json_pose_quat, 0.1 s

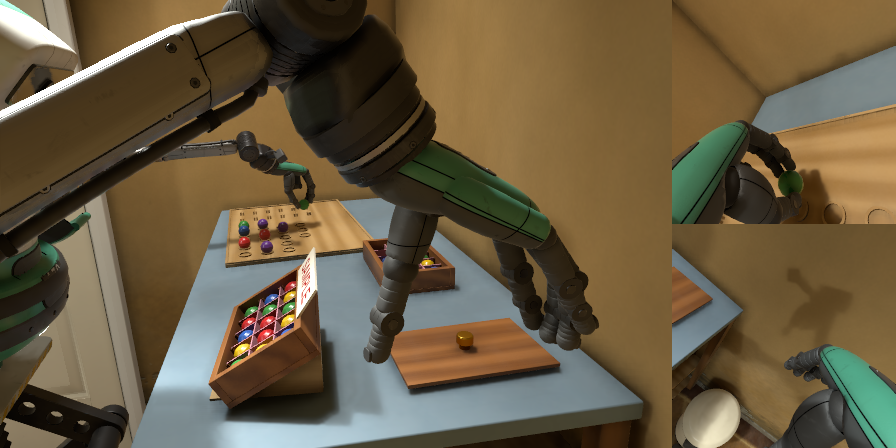R 519 -376 216, 0 0 -100, 100 0 0, 96, tips 15 -12 123, 21 106 124, 4 106 125, -13 107 122, -28 104 102. L 567 615 84, 20 11 -97, -85 -48 -23, 22, tips 15 -28 124, 24 -65 125, 6 -66 125, -10 -41 60, -21 -41 55. Base. Camera 379 -637 377, 21 94 -28, 97 -23 -5
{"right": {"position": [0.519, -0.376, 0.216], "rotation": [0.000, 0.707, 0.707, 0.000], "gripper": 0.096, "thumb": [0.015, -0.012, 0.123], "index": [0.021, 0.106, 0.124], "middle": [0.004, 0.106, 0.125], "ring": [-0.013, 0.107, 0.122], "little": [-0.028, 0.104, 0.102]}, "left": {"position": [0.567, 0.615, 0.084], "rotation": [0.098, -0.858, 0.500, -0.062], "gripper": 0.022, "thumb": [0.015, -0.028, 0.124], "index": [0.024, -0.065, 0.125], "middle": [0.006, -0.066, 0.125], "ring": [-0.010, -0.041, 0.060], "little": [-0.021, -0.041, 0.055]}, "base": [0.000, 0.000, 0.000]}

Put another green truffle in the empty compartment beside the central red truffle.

{"right": {"position": [0.519, -0.377, 0.216]}, "left": {"position": [0.588, 0.565, 0.091], "rotation": [0.095, -0.836, 0.536, -0.066], "gripper": 0.007, "thumb": [0.015, -0.034, 0.123], "index": [0.024, -0.062, 0.125], "middle": [0.006, -0.063, 0.124]}}
